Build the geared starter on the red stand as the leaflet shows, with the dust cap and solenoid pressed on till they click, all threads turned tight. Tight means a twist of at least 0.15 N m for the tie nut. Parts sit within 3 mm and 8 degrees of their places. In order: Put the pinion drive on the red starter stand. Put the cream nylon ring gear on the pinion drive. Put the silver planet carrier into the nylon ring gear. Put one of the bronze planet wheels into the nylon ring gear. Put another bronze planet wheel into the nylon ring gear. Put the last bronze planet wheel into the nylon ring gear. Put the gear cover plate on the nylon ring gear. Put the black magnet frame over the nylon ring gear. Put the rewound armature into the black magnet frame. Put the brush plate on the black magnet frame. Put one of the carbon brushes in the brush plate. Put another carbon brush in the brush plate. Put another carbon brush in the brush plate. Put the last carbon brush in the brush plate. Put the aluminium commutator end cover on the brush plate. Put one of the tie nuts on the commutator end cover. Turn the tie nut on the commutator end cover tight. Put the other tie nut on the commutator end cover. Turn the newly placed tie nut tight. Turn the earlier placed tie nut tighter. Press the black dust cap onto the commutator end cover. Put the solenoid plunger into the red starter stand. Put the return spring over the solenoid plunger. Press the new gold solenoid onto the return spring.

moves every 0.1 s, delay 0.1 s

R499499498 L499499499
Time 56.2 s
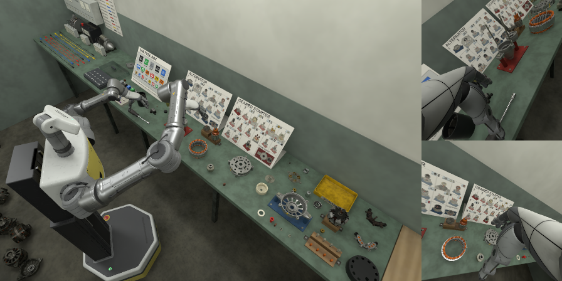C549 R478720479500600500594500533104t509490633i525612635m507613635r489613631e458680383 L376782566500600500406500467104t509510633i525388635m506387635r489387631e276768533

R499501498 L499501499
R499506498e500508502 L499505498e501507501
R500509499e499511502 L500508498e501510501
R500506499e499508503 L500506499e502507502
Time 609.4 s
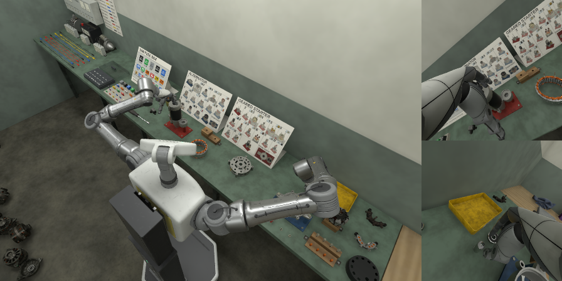C549 R646796414503599509592500462020t514525635i516576636m507547580r489544571e603696350 L440739520500600500433500425104t509510633i525388635m506387635r489387631e348733480

R501515503
R499514499500500499500
R499513498
R499509498
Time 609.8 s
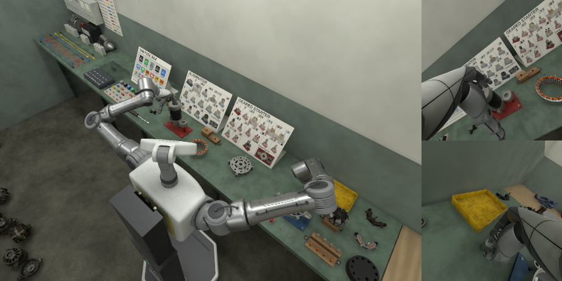C549 R646802415504600509592500462020t514525635i516576636m507547580r489544571e604699352 L440739520500600500433500425104t509510633i525388635m506387635r489387631e348733480

hold
hold
Rt501504500i500498500
Rt501507500i500494500
hold
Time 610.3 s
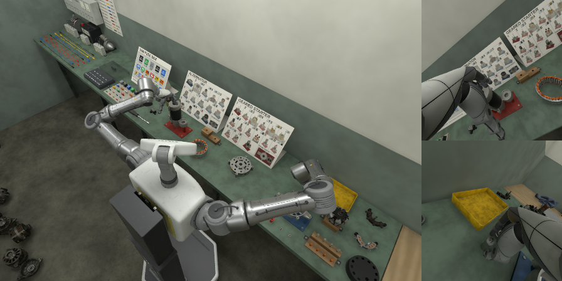C549 R646804415504599509592500462019t515526635i516575636m507547580r489544571e604701353 L440739520500600500433500425104t509510633i525388635m506387635r489387631e348733480

Rt501505500i500494500
Rt501505500i500494500
Rt500500499i500494500
Rt500503499i500497499
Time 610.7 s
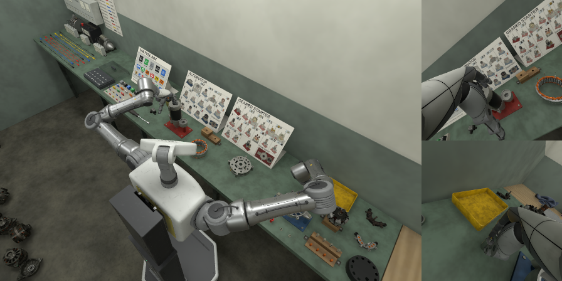C549 R646804415504599509592500462009t516533635i516569636m507547580r489544571e604701353 L440739520500600500433500425104t509510633i525388635m506387635r489387631e348733480

Rt501509497i501492497m500500498r500500499
Rt502516496i502488496m500500496r500500497
Rt501517496i502487496
Rt501515496m500500497r500500497
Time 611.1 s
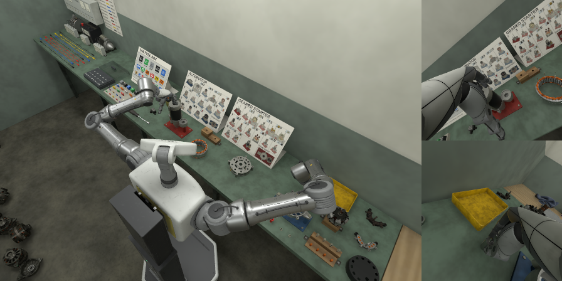C549 R646804415504599509592500462008t516533634i517567635m507547578r489544570e604701353 L440739520500600500433500425104t509510633i525388635m506387635r489387631e348733480

Rt501514496i502486496m500500497r500500497
Rt501514495i502486495m500500497r500500497
Rt501514496m500500497r500500497
Rt501514496m500500497r500501497
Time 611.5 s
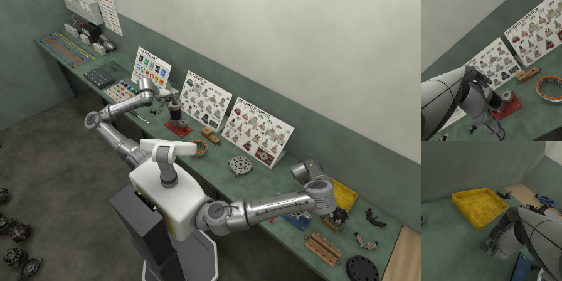C549 R646804415504599509592500462007t516534634i516567636m507548575r489544566e604701353 L440739520500600500433500425104t509510633i525388635m506387635r489387631e348733480

Rt501514496m500500497r500501497
Rt501515496m500500497r500501497
R500497499t501515496m500500497
R499485500500499500500t501515496m500500497r500501498
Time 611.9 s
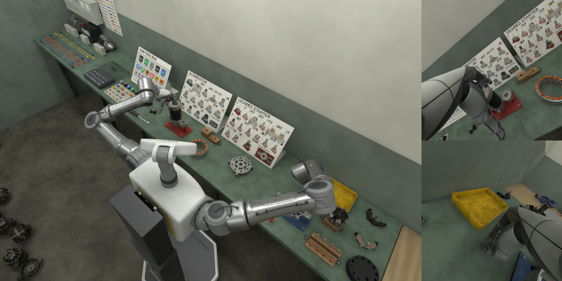C549 R646804415504599509592500462007t516534634i517567635m507548571r489545562e604701353 L440739520500600500433500425104t509510633i525388635m506387635r489387631e348733480

R498471500t501514496m500501498
R494460502500497500500t501514496r500501499e495479491
R489454505500494500500t501514496e493475490
R482454509500490500500t501514496
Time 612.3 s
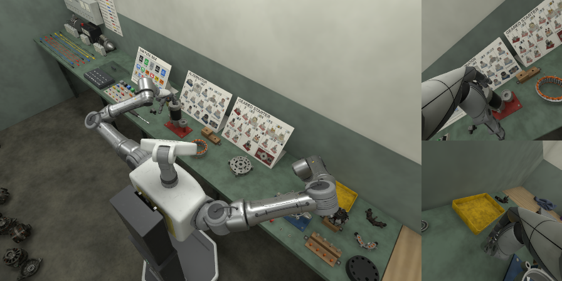C549 R645793416504599509593500464008t516534634i517567635m507549568r489546560e603694350 L440739520500600500433500425104t509510633i525388635m506387635r489387631e348733480

R476458512500487501500t501514496
R471464516500485501500t501514496
R468470518500483501500t501514496
R467475518500482500500t501514496
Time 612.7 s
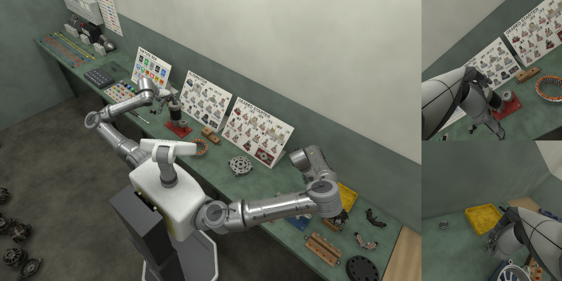C549 R633773423502599510599500486008t516534634i517567635m507549568r489546560e599683343 L440739520500600500433500425104t509510633i525388635m506387635r489387631e348732480

R467477517500482500500t501514496
R467478517500482501500t501514496e494488501
R467478518500482501500t501514496
R467478518500482501500t501514496
